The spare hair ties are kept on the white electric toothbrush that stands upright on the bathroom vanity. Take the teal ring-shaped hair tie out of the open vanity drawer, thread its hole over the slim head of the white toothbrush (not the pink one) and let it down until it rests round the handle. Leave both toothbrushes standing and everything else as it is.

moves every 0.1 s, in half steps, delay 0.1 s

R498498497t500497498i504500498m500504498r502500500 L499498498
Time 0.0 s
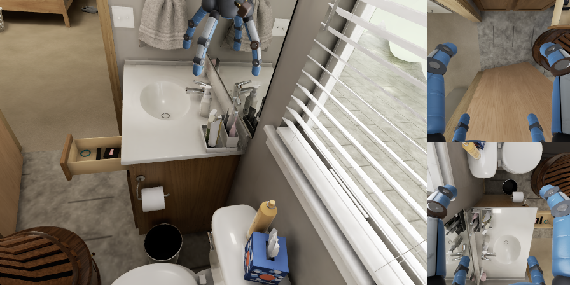C542 R514565411500600500414500551195t500390679i609500679m500609679r391500679e412497432 L295577550500600500586500449195t500610679i610500679m500390679r390500679e359518469

Rt500485492i514500493m500514493r506500501
Rt500485492i514500493m500514493r506500501 L498498497
Ri511500494m500511494r507500501
Rr507500501
Rr506500500
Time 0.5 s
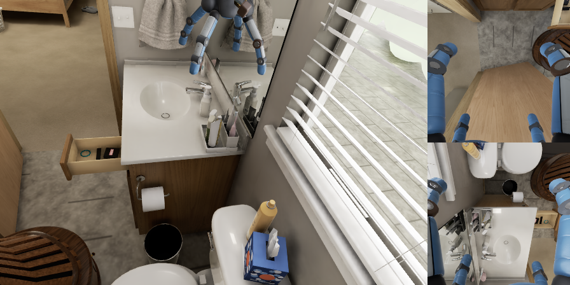C542 R514565411500600500414500551195t500375671i623500672m500623672r398500680e412497432 L294577550500600500586500449195t500610679i610500679m500390679r390500679e359518469

Rr506500500
Rr506500500
Rr507500500
Rr507500500
Rr506500499
Rr506500499
Rr506500499
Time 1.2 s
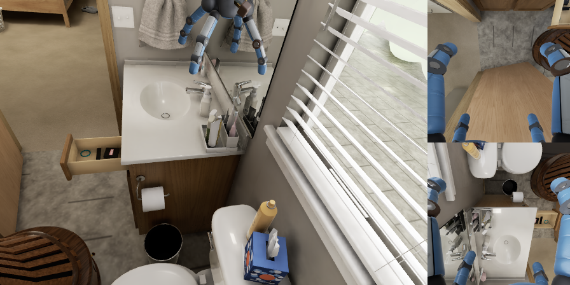C542 R514565411500600500414500551195t500375670i625500671m500625671r414500680e412497432 L294577550500600500586500449195t500610679i610500679m500390679r390500679e359518469

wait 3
R499498496
hold
hold
R496500498 L499494498
R480512502500506503500 L497472507
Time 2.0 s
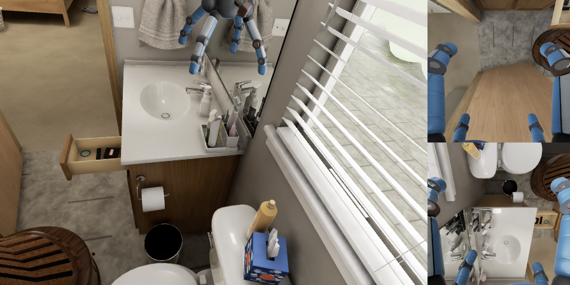C542 R514565411500600500414500551195t500375671i625500671m500625671r417500679e412497431 L294577550500600500586500449195t500610679i610500679m500390679r390500679e359518469

R462528509499514506500 L495446518
R447540518500522510500 L492436523
R433548523499526513500 L492436523e474460518
R425556526499528513500 L491436521
R422560525499530513500 L493434522
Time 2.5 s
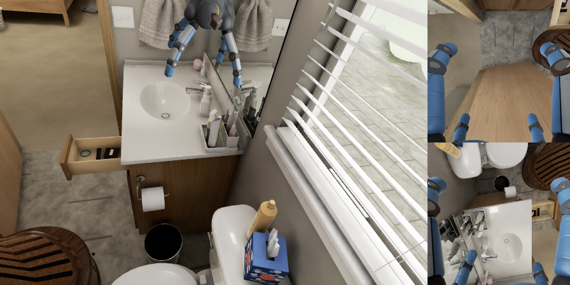C542 R500575416492600500425494566195t500375671i625500671m500625671r417500679e405501434 L293562556500600500586500449195t500610679i610500679m500390679r390500679e355511472

R420562525500530514500 L493436522e472462515
R420564525500528514500 L493436522e468440513
R420562525500528514500 L495434521e466440511
R421562526500528514500 L495438518e466460514
R421562526500530514500 L497462510
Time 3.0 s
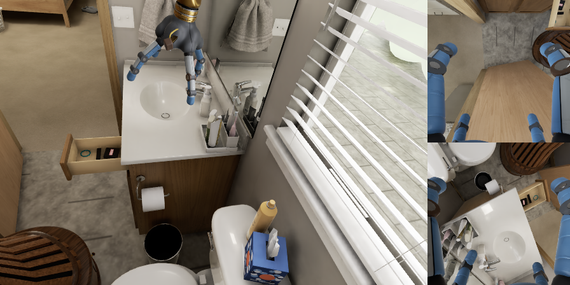C542 R478593423480598503449487585195t500375671i625500671m500625671r417500679e391508436 L291545563500600499586500449195t500610679i610500679m500390679r390500679e347497476

R421562526499530516500
R422562525500528514500
R421562524500528514500
R421562524500528514500
R421562524500528514500
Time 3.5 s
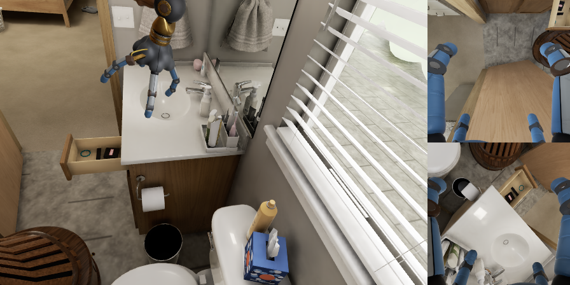C542 R455611432469594510477482596195t500375671i625500671m500625671r417500679e379513436 L291542564500600500586500449195t500610679i610500679m500390679r390500679e344494477

R421562524500530514500
R421560526499530513500
R422560525499528513500e468522496
R421562524502528513500
R420562525502528513500
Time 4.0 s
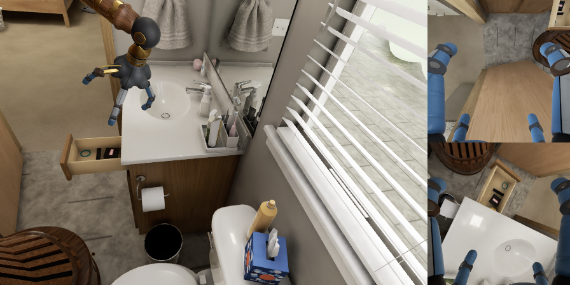C542 R432628440461590519507482598195t500375671i625500671m500625671r417500679e368517435 L291542564500600500586500449195t500610679i610500679m500390679r390500679e344495477

R421560524499530513500
R421562524499530513500
R421562524500528514500
R420562525502528513500e477520494 Le495504506
R420562525501530512500e458538488
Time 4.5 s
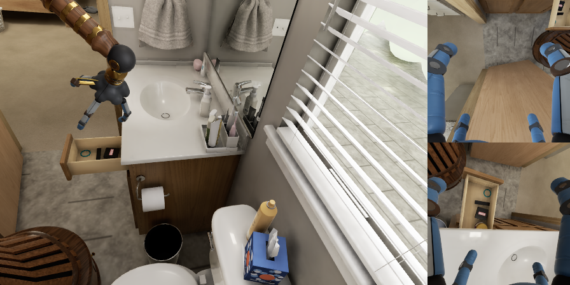C542 R410646448456585530536486592195t500375671i625500671m500625671r417500679e361520434 L291542564500600500586500449195t500610679i610500679m500390679r390500679e344495477

R420562525499530513500e443556481
R421564524499528513500e436568474
R421564524501528512500e449554477
R421568524502530513500e457552477 L501498494
R426568523502530513500e458550475
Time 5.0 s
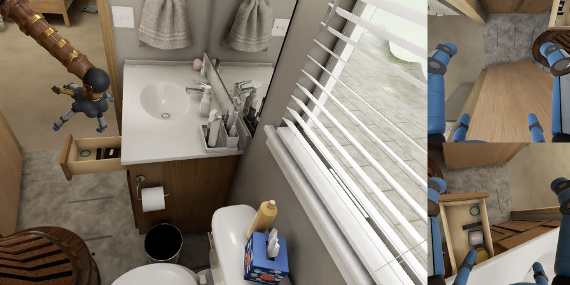C542 R387664456456580542562493578195t500375671i625500671m500625671r417500679e346532429 L291542564500600500586500449195t500610679i610500679m500390679r390500679e345494477

R429570521501528512500e468544479
R438566519501522509500e463552472
R452562514502516506500e468556471
R464550508502508503500e483544480
R475536506e491530487
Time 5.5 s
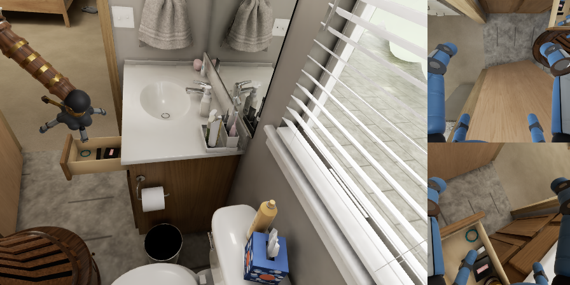C542 R370682462459576551578500563195t500375671i625500671m500625671r417500679e336546422 L291542564500600500586500449195t500610679i610500679m500390679r390500679e345494477

R488520501e497520492
R497506500
hold
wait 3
L501496494
R503498498 L501494492
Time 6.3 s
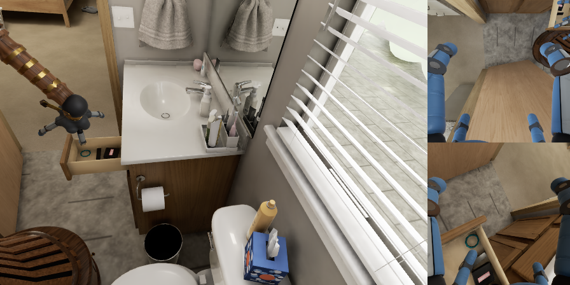C542 R368686463459575551578500563195t500375671i625500671m500625671r417500679e334550420 L291542564500600500586500449195t500610679i610500679m500390679r390500679e345494477

hold
hold
hold
R500520500
R500544503e511540492
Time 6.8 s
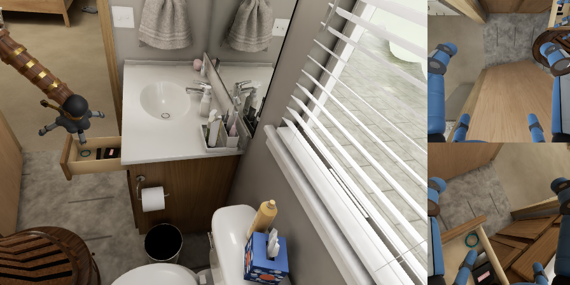C542 R368686463459575551578500563195t500375671i625500671m500625671r417500679e334550420 L291542563500600500586500449195t500610679i610500679m500390679r390500679e345494476

R501556502e510554486
R502556499e511554485
R502546499e510544486
R500534497e510532490
R500518497e508516497
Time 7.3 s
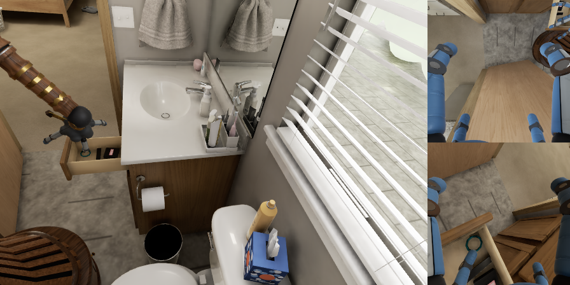C542 R368700464459575551578500563195t500375671i625500671m500625671r417500679e337562416 L291542563500600500586500449195t500610679i610500679m500390679r390500679e345494476

R500504497e504506499
hold
hold
R500514497
R500530497e511528492
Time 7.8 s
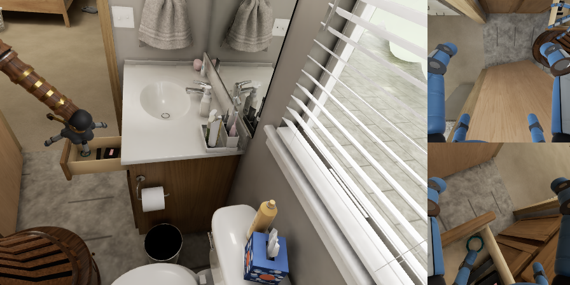C542 R368702464459575551578500563195t500375671i625500671m500625671r417500679e337564416 L291542563500600500586500449195t500610679i610500679m500390679r390500679e345494476

R500526497e509526491
R500516497e507516495
hold
hold
R500500497500500500500r498500500
